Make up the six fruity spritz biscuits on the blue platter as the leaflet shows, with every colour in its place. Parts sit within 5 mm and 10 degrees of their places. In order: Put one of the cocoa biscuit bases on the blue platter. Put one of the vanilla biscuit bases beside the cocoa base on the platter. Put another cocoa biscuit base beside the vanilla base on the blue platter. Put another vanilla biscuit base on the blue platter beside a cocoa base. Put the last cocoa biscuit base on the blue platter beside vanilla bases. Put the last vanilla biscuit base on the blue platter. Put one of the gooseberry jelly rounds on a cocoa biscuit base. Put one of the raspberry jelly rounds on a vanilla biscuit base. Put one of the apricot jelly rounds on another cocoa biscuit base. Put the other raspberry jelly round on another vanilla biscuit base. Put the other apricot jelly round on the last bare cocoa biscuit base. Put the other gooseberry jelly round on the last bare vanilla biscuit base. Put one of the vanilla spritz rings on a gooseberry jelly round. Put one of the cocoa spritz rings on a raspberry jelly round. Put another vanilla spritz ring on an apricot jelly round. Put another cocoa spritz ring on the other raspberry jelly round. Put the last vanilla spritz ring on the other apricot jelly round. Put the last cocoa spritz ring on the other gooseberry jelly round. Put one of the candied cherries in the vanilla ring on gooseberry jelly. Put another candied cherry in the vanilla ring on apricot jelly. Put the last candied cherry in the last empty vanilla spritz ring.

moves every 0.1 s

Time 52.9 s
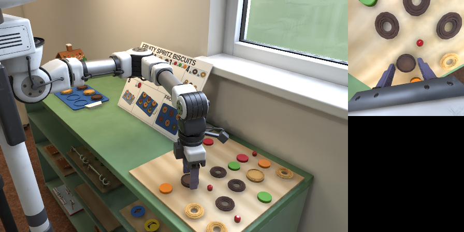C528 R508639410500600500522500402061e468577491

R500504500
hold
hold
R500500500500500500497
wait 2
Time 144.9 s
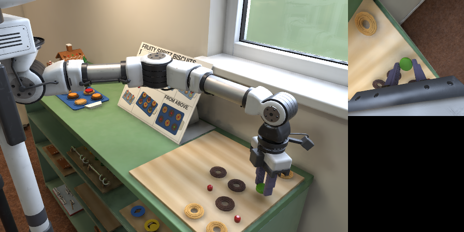C528 R554631395500600500522500402033e485570453

R467482531500494500497
R461490536500494500500e482495556
R459494538500494500500
R459496538500493501500
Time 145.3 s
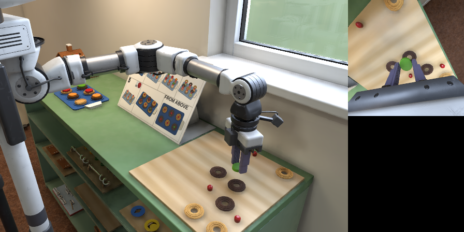C528 R539626410501600500530500405032e477566476

R459497538500493501500
R459498537499493501500
R459499537499493501497
R458500538500493501500
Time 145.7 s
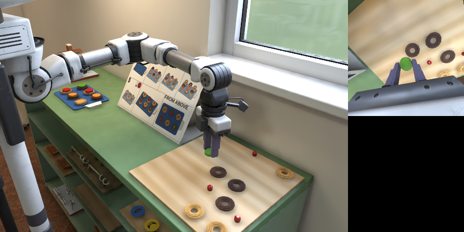C528 R521625426501600500540500408031e464564496

R458500538500493501500
R459500538500493501500
R459500538500493501500
R459500538500493501500
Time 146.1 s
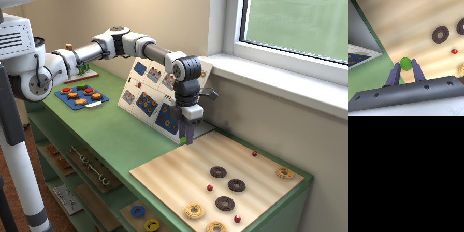C528 R504625443500600500549500413030e446563512

R459500538500493501500
R459500539500493501500
R459501538500493501500
R459501538500493500500e440503518
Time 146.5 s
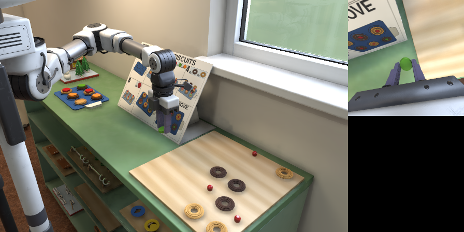C528 R486625459500600500558500418030e423563523

R459500538500493500500e437504514
R459500538500493501500e436502509
R459500537501493501500e436501504
R459500537501493501500
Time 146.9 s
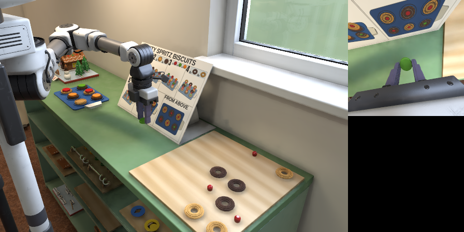C528 R469625475500600500566500425030e395564528

R459500538500493501500
R459500538500493501500
R459500537500493500500
R459500537500493500500
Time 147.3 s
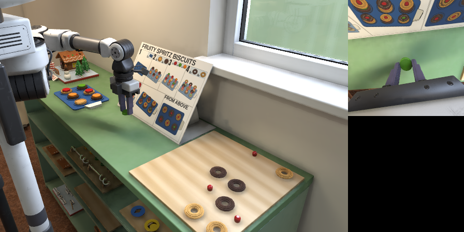C528 R451625492500600500574500432030e367565523

R459500538500493501500
R459500538500493501500
R458500537501493501500e452506471
R458499537501493500500
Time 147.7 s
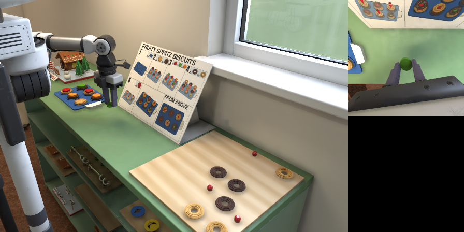C528 R433625508500600500580500440030e344567512

R459499538500493500500
R459499538500492501500
R459499537500492501500
R459499537501493501500
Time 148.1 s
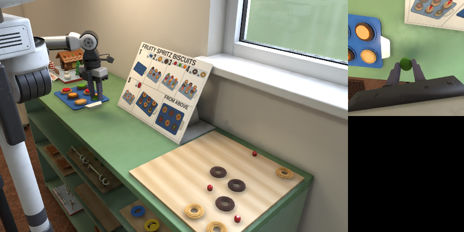C528 R416624524500600499586500450030e330568500

R459500537501493500500
R460502536500493500500
R462505534500494501500
R470508528501495501500
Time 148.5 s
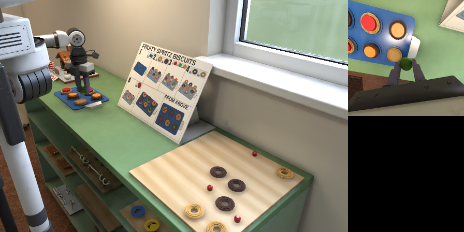C528 R399625540500600500591500458030e323569492

R480509519
R489506510
R496502504
hold
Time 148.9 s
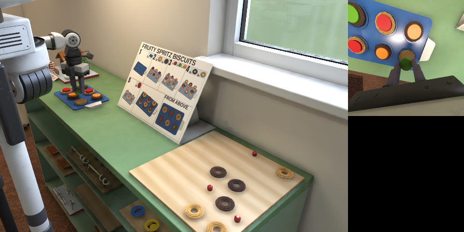C528 R393628546500600500592500461030e322570491

hold
R501511499
R502521499
R502522499
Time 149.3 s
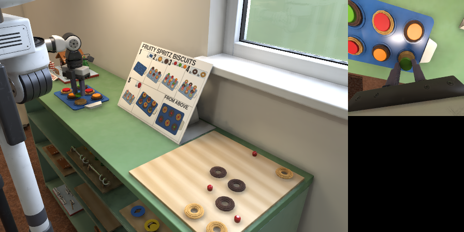C528 R394632545500600500592500461030e322572491

R501516499
R501511499e499510499
R500507500
hold
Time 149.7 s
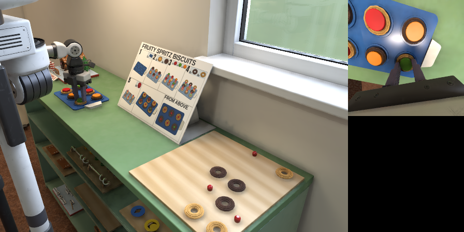C528 R394637545500600501592500461030e322576491

hold
hold
R500501500499500500530
hold
hold
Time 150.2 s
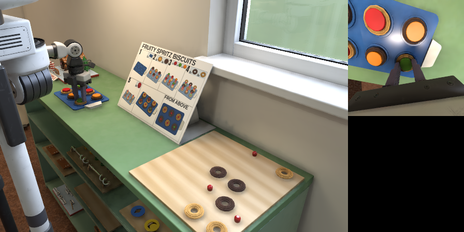C528 R394638545500600500592500461033e322576491

hold
hold
hold
R501494500
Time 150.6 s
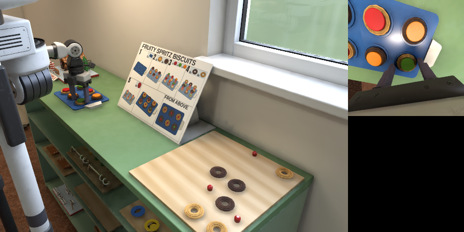C528 R394638545500600500592500461060e322576491

R501486500500500499500
R506478497500501499500
R515473490499502500500
R524475480498504501500
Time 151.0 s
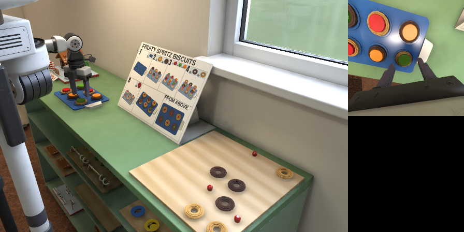C528 R397629543500600499591499459060e323572492

R532483469497507502500
R536491461496508502500
R537496458496509501500
R536498457497509501500
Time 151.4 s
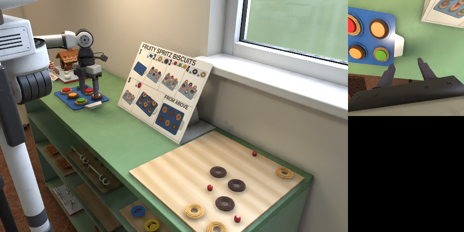C528 R411624528497600495586500449060e329568499

R535498456497508502500
R535499456497508502500
R535499456497509501500
R534500456498509500500
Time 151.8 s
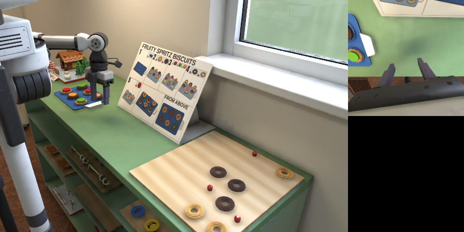C528 R426624509494599492579500439060e340566509

R534500456498508501500
R534500455498508501500
R534500455498509500500
R533500455499509500500
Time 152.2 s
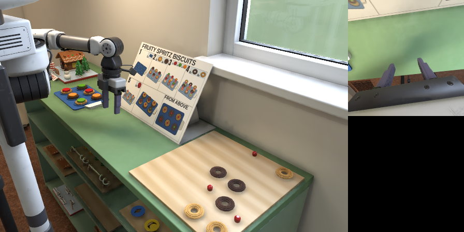C528 R440624489491599491570500429060e359564520

R533499455499508500500
R533500455499508500500
R533500455499509499500
R532500455500509499500
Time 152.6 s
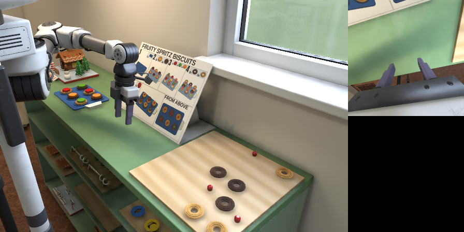C528 R454623470489599492561500421060e387562527

R532500454500508499500
R532500454500508499500
R532500454500508499500
R532500454500508498500
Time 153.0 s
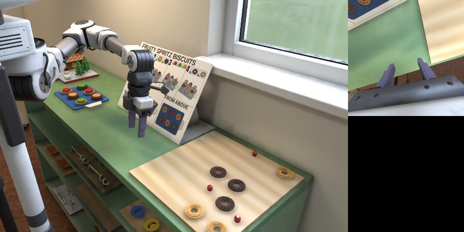C528 R468623450489599494551500414060e419560524

R531500454500509498500
R530500454500509498500
R530500453501509498500
R531500453501508497500
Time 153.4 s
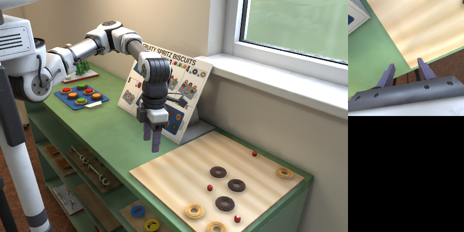C528 R481623430491599496539500408060e445559512

R531501453500508497500
R530501453500509497500
R530502453501510496500
R530502453501509496500
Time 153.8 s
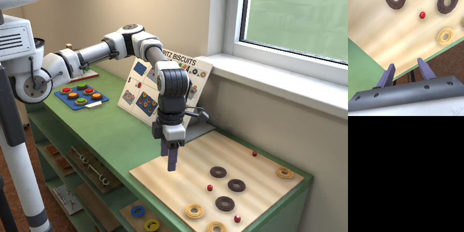C528 R494624409494600498526500403060e465559494

R529504452500509496500
R527506454500509496500
R525509456500507497500
R519511463500505497500
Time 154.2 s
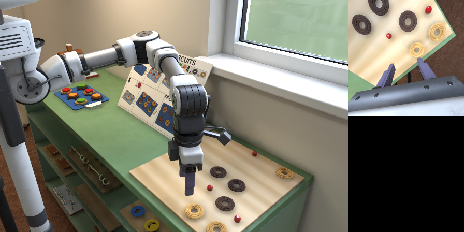C528 R505627389499600500514500401060e477561474

R512510475
R507507488500501499500
R503503496
hold
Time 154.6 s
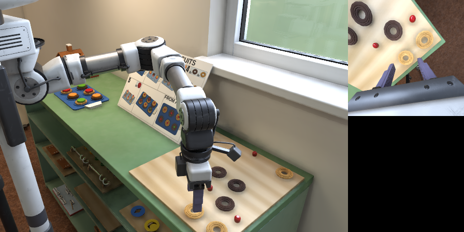C528 R508630381500600500511500401060e480563466

hold
R500500501
hold
R500502500
R500511501
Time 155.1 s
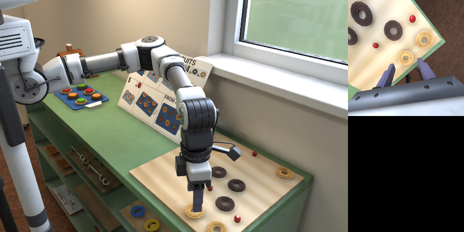C528 R508630382500600500511500401060e480563467

R500520501
R501522501
R501518501
R500511500
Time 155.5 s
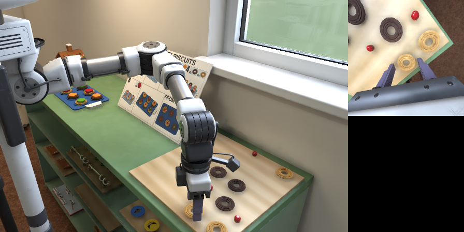C528 R508638382500600500512500401060e481567467

R500507500
hold
R500501500
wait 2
R500500500500500500497
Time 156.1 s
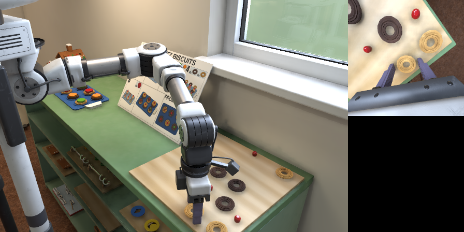C528 R508640382500600500512500401060e481568467

hold
hold
hold
R500500500500500500497
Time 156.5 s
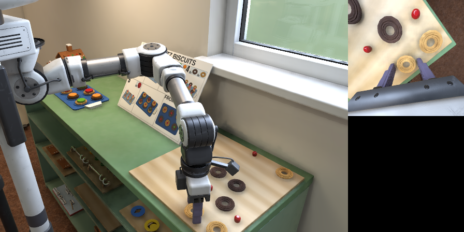C528 R508640382500600500512500401054e481568467

hold
R500500500500500500497
hold
R500500500500500500497
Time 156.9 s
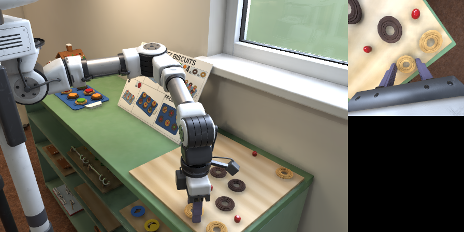C528 R508640382500600500512500401049e481568467

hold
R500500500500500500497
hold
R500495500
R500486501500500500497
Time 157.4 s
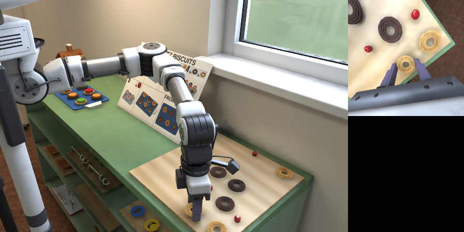C528 R508638382500600500512500401047e481567467

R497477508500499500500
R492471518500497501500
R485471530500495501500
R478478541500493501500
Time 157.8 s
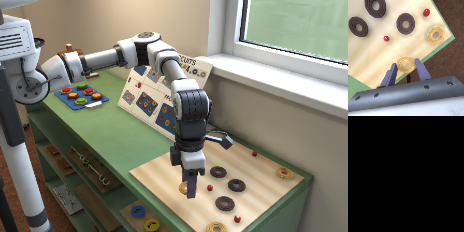C528 R504627392500600500517500401047e477561474

R474485547500492502500e473493547
R472490549500492502508
R472493549500492502508
R471495549500492502508
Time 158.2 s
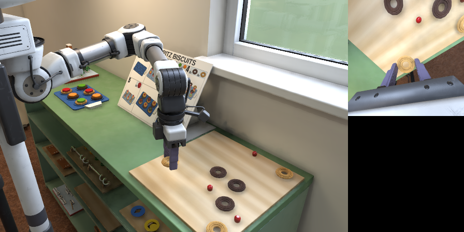C528 R492623413498600499529500404046e464558495

R471496549500491502500
R471497550500491502500
R471498550500492501500
R471499549500492501508
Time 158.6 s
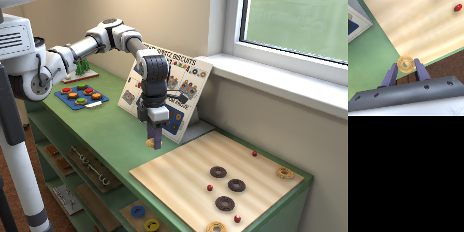C528 R480621434497600498540500409045e443557513

R470501549500491502500
R470501549500491502508
R471500549500492501500
R471500549500492501508
